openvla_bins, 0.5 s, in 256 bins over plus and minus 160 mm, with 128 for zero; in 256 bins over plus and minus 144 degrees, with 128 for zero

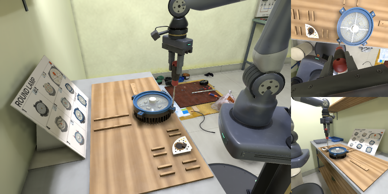R 115 -108 731, 3 85 52, -58 -41 70, 31. Camera 545, -2 -85 -52

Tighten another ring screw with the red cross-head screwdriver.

126 127 129 127 82 100 50
